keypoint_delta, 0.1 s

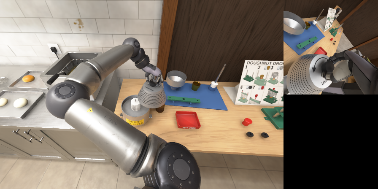R 57 371 449, 0 100 0, 99 0 -17, 28, tips 13 18 104, 20 59 105, 4 58 105, -9 36 47. Base. Head -61 45. Camera 647, 0 71 71, 100 0 0

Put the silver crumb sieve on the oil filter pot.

R442502500514500495485500506t503531488i498485495m501486494r500500500 B500500500
